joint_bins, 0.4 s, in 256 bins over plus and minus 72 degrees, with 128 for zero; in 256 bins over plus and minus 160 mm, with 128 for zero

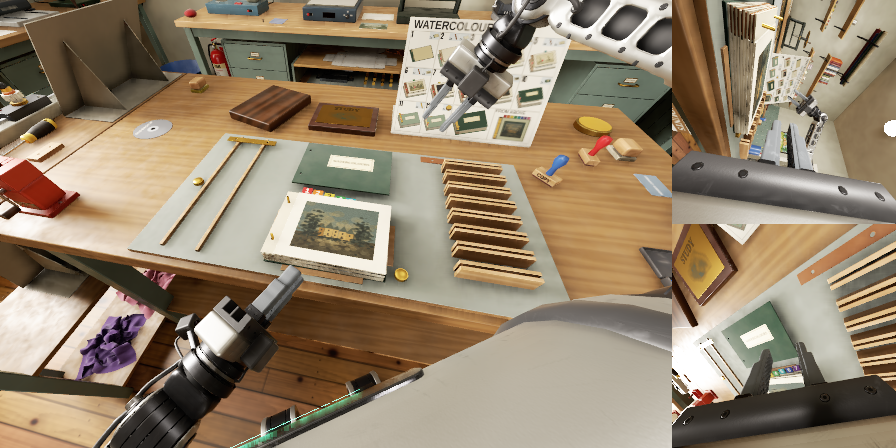R joints 96 74 -89 88 -76 77 61, 490 -388 176, 27 29 -92, -67 -62 -40, 34. L joints -15 38 -46 136 -1 -6 -72, 277 -18 108, 56 -83 3, 3 6 100, 10. Torso joints 428. Base. Head -20 52. Camera 111 -26 434, 58 -21 -79, -34 -94 0

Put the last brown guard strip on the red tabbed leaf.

127 121 126 116 124 132 152 79 128 128 128 128 128 128 128 23 128 128 128 128 128 128
